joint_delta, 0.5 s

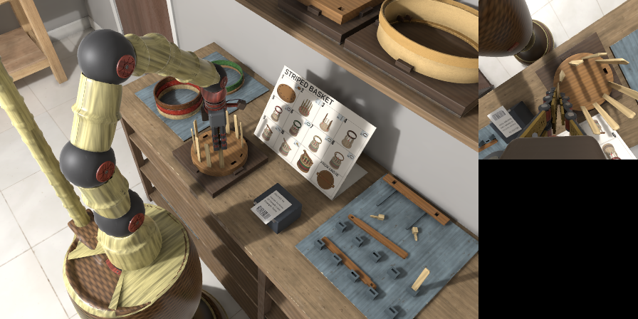R joints -11 -5 28 112 -1 45 -132, 451 77 181, -1 -2 -100, 59 81 -2, 4. Torso joints 205. Base. Camera -149 -652 1223, 44 47 -77, 70 -71 -3

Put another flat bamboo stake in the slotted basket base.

R499506505500500489501496
